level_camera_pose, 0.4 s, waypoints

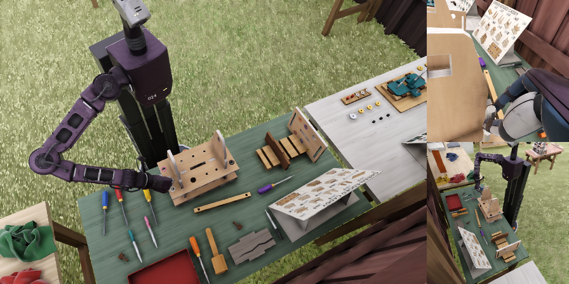R -171 1056 422, 17 88 44, 95 -2 -32, 3, tips 13 28 104, 14 48 106, 5 38 52, -9 36 47, -18 35 43. Base. Camera 1300, 1 87 50, 100 -1 0
R457764356517588544595498468003t500500500i500500500m500500500r500500500l500500500 B500500500

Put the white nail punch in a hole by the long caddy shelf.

R457776354518586548595498468000t501511497i501489496r500499501
